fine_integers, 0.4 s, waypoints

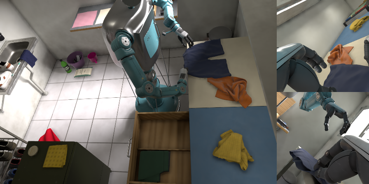R 350 -35 852, 1 72 -69, 1 69 72, 0, tips 12 40 124, 22 47 124, 3 49 125. L 342 103 988, 38 -21 -90, -79 44 -44, 47, tips 15 -16 124, 21 -78 125, 4 -78 125. Base. Camera 660 -1029 2121, -38 47 -79, 91 34 -24
34963,-3523,85220,187,28864,12284,0,1234,3951,12402,2179,4665,12440,309,4898,12493,34152,10275,98762,-14489,24622,-5678,4703,1455,-1600,12406,2141,-7769,12500,382,-7838,12503,0,0,0

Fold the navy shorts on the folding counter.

35179,-2813,85211,-116,28935,12320,0,2073,7945,10031,1661,2092,10848,570,3459,11650,34117,10244,98780,-14482,24622,-5686,4706,1462,-1574,12406,2138,-7786,12501,386,-7775,12499,-160,79,-262
